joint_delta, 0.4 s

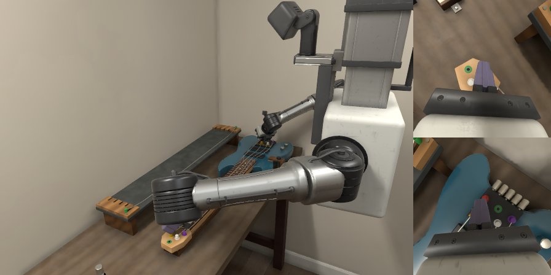R joints 90 87 -118 112 31 -63 -80, 443 -587 965, 45 -52 -73, -76 -65 -1, 0. L joints 93 41 -122 118 40 -86 -51, 518 255 965, 53 42 -73, 62 -78 1, 0. Torso joints 551. Base. Camera 42 924 1619, 40 -83 -39, -91 -42 -4

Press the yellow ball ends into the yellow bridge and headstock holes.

R508501510496524494475501 L509501506498518503486501 T498 B500500500
